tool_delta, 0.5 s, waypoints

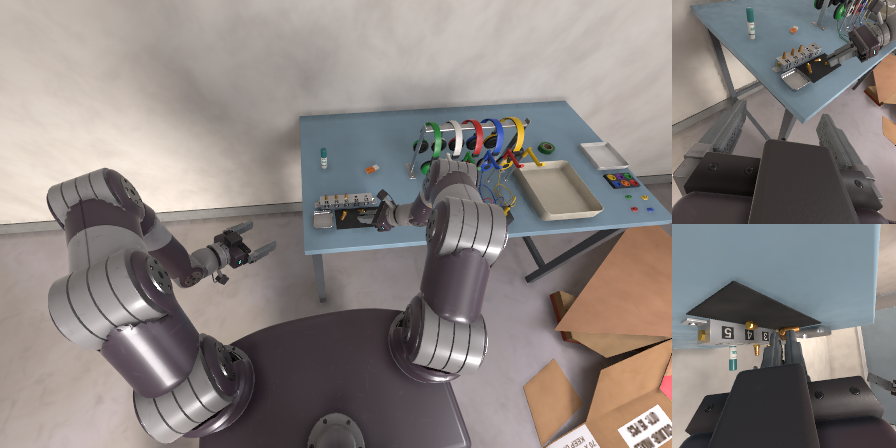R 98 800 537, -69 63 37, -41 8 -91, 8. L -226 693 398, 58 45 68, 75 3 -66, 94. Camera 841, 0 84 54, 100 0 0

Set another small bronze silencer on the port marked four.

R470472494499504407497 L500500500
